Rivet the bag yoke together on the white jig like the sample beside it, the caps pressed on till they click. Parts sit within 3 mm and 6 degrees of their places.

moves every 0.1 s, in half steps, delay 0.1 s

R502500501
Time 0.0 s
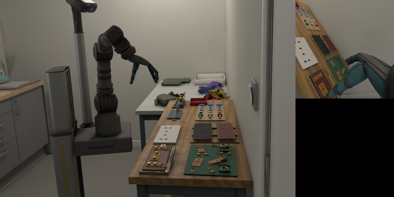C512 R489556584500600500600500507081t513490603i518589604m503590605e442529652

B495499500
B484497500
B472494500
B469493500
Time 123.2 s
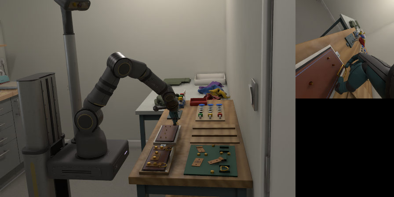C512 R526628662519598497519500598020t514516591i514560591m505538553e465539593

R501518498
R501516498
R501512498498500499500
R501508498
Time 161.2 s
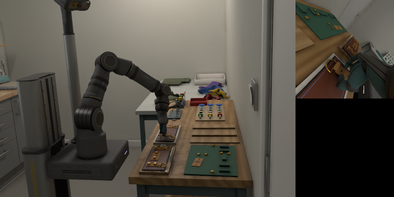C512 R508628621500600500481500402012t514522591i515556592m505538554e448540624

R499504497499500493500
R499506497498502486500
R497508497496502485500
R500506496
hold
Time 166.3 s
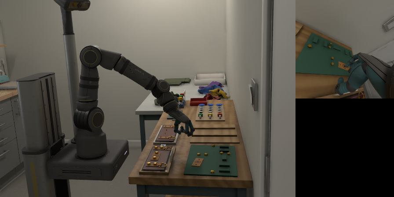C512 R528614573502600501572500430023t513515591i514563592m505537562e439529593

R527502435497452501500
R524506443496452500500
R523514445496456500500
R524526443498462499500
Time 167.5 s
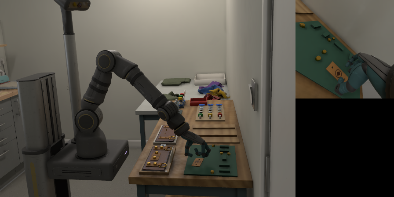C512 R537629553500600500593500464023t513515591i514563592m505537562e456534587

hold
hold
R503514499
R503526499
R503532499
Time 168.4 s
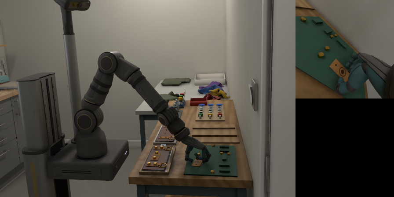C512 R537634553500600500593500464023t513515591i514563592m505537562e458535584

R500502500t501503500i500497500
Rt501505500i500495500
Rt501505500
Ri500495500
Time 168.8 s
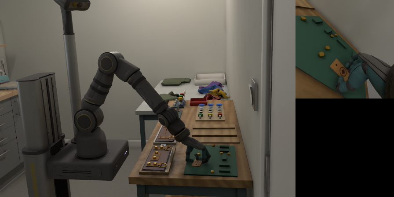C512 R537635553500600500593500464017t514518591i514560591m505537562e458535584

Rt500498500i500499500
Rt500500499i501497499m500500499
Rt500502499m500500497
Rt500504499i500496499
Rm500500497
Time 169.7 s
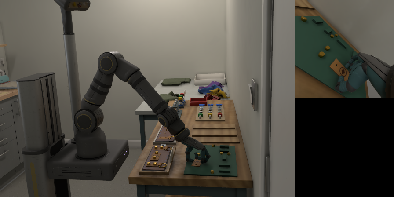C512 R537635553500600500593500464017t514519591i514559591m505537556e458535584

R501500498
R501498498
R500486500
R501470503
R496452518
R489436539502500501500
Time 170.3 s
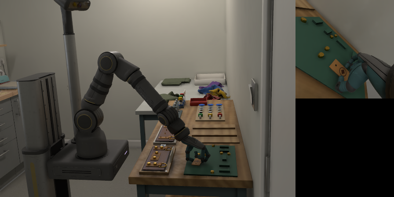C512 R537632553500600500593500464016t514519591i514559591m505537555e457534587

R479438570502498505500
R474450596504494511500
R470470616506492516500
R467486626505492518500
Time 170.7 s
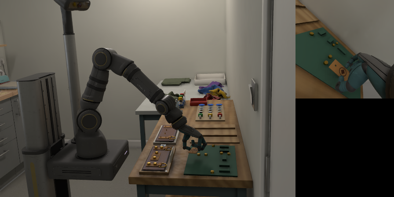C512 R534624562498600501594502466016t514519591i514559591m505537555e450532593

R465496631505492518500
R464500633506492516500
R464500633505492513500
R464500633505494509500
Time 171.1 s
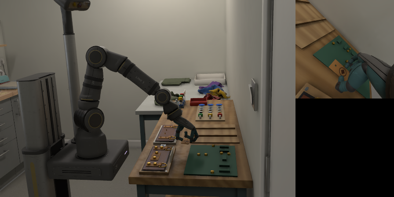C512 R528622585488599504595512471016t514519591i514559591m505537555e442529597

R464498633503494503500
R461498634500494496500
R459498633498492490500
R459498633498492486500
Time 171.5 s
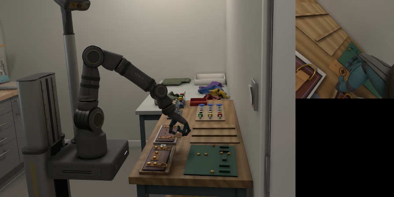C512 R522622606487599504596514474016t514519591i514559591m505537555e438529595

R460500631498492486500
R460502631498492484500
R463508626498494484500
R466516614499494487500
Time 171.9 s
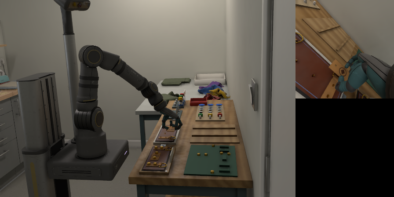C512 R516622627495600501597505478016t514519591i514559591m505537555e436529598

R474526591500496491500e501508562
R483532562
R490530533
R496520514
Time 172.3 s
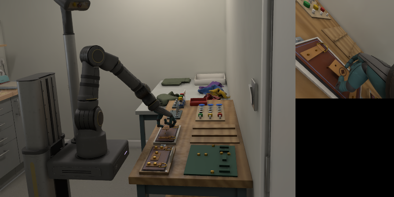C512 R512626641500600500598500480016t514519591i514559591m505537555e437530607

hold
hold
hold
hold
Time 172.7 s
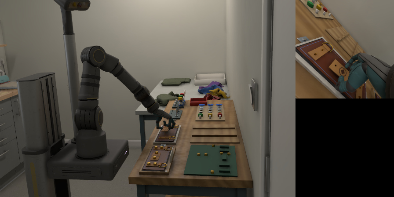C512 R511628642500600501598500480016t514519591i514559591m505537555e437530608

hold
hold
R502498496
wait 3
R502504496511500496500
R502508495520498494500
R501510492520498494500
hold
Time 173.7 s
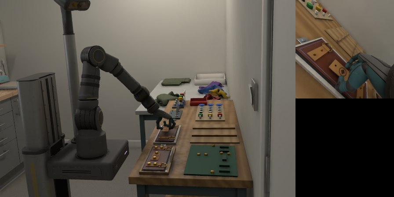C512 R512629642502600506598499481016t514519591i514559591m505537555e437530607

R501504494505500498500
R503504497
R502502501
R501502503
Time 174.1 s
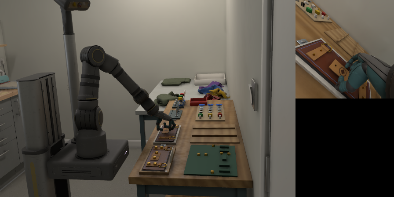C512 R512630642503599510598499481016t514519591i514559591m505537555e437530607

hold
R497502501
hold
R497502497
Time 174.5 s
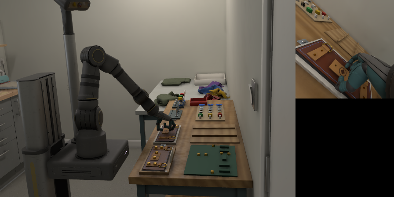C512 R512630642503599510598499481016t514519591i514559591m505537555e437530607

R500504496
R502506495
R503506497
R503506499
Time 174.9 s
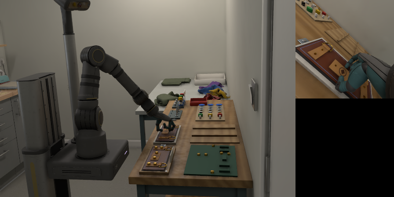C512 R511631642503599510598499481016t514519591i514559591m505537555e437530608

hold
R501502498t500502499i500497499m500500499
Rt500501500i500499500
Rt500499500i500501500m500500501
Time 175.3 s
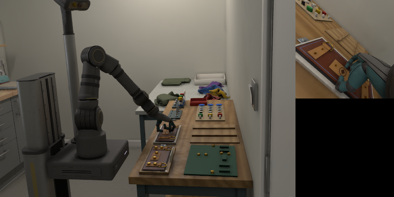C512 R512631642503599510598499481016t514519591i514559591m505537555e437530608

Rt500498500m500500501
Rt500497500i500502500
Rt500497500i500503500
Ri500504500
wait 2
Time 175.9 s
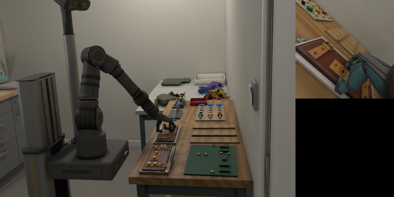C512 R512631642503599510598499481022t514515591i514563592m505537555e437530609

hold
R506478492
R516458483t500503500i500497500m500500507
R538444460500494500500t500505500i500495500
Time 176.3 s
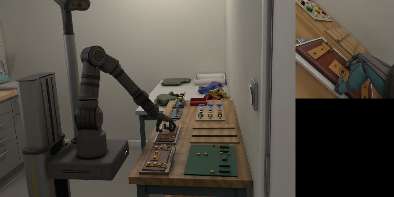C512 R512629641503599510598499481022t514516591i514563592m505537557e437530606

R561448438497488501500t500505500i500495500
R582462416495480502500i500495500m500500502
R594478404493476501500i500496500
R601488399492474499500t500502500
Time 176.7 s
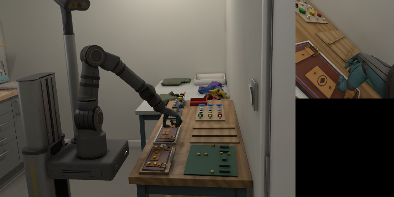C512 R523622631501600508599500489014t514521591i514557592m505537562e438529601

R602494397493474497500t500502500
R602496397493476497500t500499500i500499500
R602498395494476499500t500499500e576518473
R603500393494476499500t500500499e583524458
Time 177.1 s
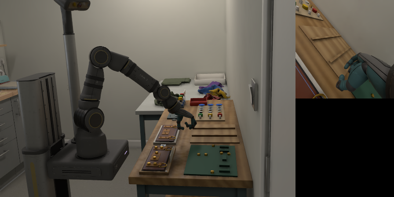C512 R539622615501600504600499503012t514521591i514556592m505537563e448531600

R603502393494472499500t501503499i501497499m500500498e585532448
R597508397494474499500t501502500i500501500m499500500e582536440
R589516406494478499500t500500501i500501500m500500501e577542442
R568526428496484498500t500500501m500500501e563538454
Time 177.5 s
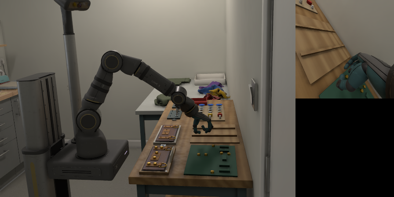C512 R554623599499600501599500517010t514523590i515555591m505537562e461537592

R545534450
R524530471t500501500
hold
hold
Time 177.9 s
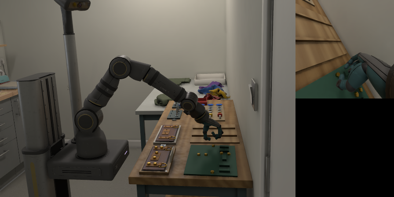C512 R560628593500600500598500521010t514523591i515556591m505537563e468541588

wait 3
R500500500
hold
R497500501
hold
hold
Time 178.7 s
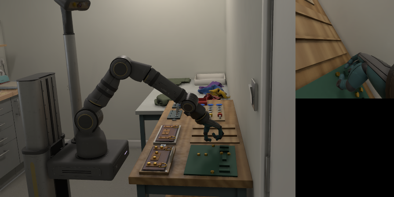C512 R560628593500600500598500521010t514524591i515556591m505537563e468541588

hold
hold
R501510498
R503520499
R503530499
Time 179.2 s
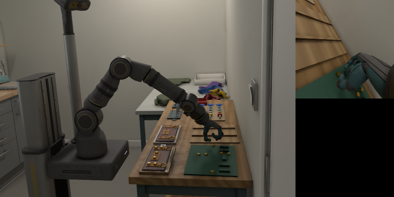C512 R560629593500600500598500521010t514524591i515556591m505537563e468541588

R503530499
R501526498
R499520497
R499514497
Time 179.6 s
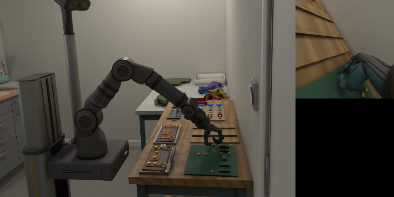C512 R560634593500600500598500521010t514524591i515556591m505537563e470543586

hold
hold
Rt500502500i500497500
Rt500504500i500495500
hold
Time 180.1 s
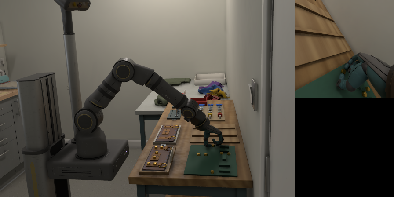C512 R560635593500600500598500521009t514524591i515554591m505537563e471543586

Rt500503500i500495500
Ri500495500
Rt500500499i500497500
Ri500499499m500500499
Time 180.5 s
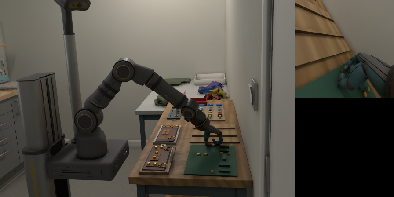C512 R560634593500600500598500521003t514527591i515549592m505537563e470543586

R500500500m500500497
Rt501503499i501497499
Rm500500497
Rm500500497
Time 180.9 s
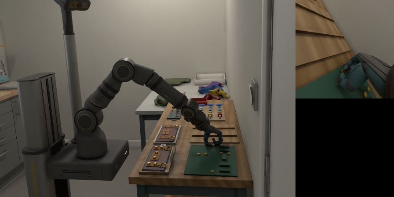C512 R560635593500600500598500521003t515527590i516549591m505537560e471543586

Ri500498499
hold
hold
R501496498
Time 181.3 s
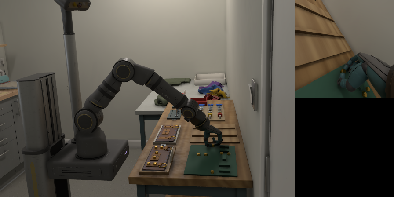C512 R560635593500600500598500521003t515527590i515549591m505537557e471543586

R500490500
R499474502
R494456508
R481440528500498500500
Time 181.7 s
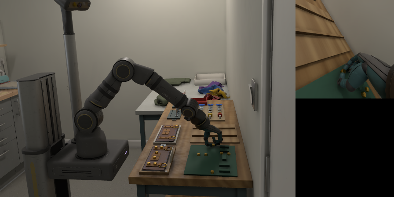C512 R560633593500600500598500521003t515527590i515549591m505537557e469542587

R469436550499494502500
R464448560499482502500
R465466559499468502500
R464482560500456500500
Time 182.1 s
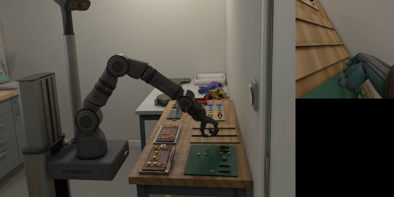C512 R556623601500600500597500526003t515527590i515549591m505537557e463537590

R458490569500450500500
R451494583500450500500
R444498595502450501500
R441500601502450501500
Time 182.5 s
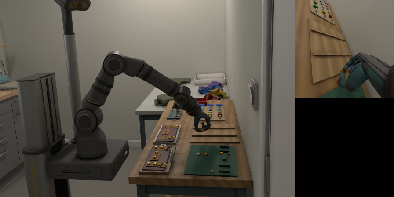C512 R549622612500600499587500550003t515527590i515549591m505537557e460536589

R439500602502448501500
R438500604500448500500
R438498604500448500500
R438498604500450500500
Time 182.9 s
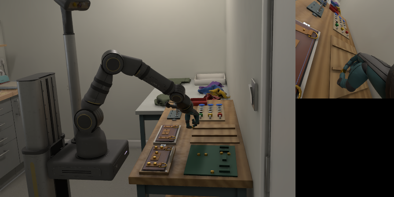C512 R539622628500600500569500572003t515527590i515549591m505537557e458535590

R440498604502450501500
R441500601502450501500
R444500595502450501500
R453500580500450500500
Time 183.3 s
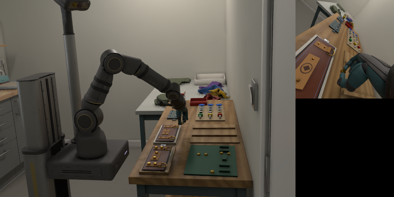C512 R530622645500600500547500588003t515527590i515549591m505537557e459535592

R459502567500452500500
R463508562500460500500
R462514564502470501500
R466524555502482501500
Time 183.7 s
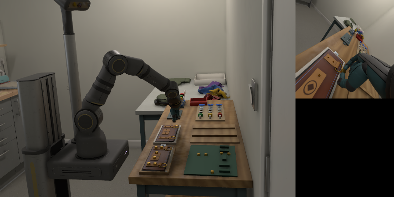C512 R523623656500600500524500597003t515527590i515549591m505537557e462537594

R475528541
R486524522
hold
hold
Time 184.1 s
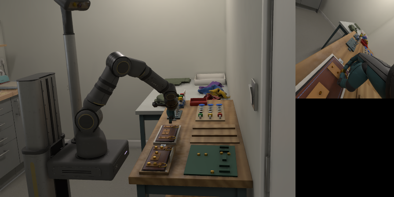C512 R519627663500600500518500598003t515527590i515549591m505537557e465539595

hold
hold
R502504496
R502508496498500499500
R502510496
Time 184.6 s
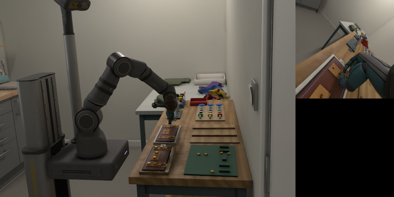C512 R519627663500600501518499598003t515527590i515549591m505537557e465539595

R500510496
R499508497
R501508498
hold
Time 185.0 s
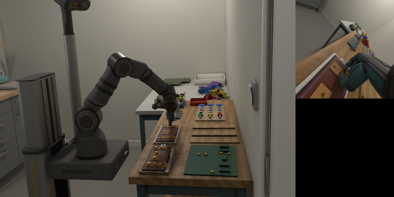C512 R519629663500600500518500598003t515527590i515549591m505537557e466539595

R502502501
R501500503
hold
R500500500
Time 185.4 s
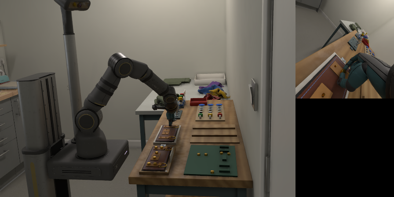C512 R519630663500600500518500598003t515527590i515549591m505537557e466540596

R499502497
hold
R500502496
hold
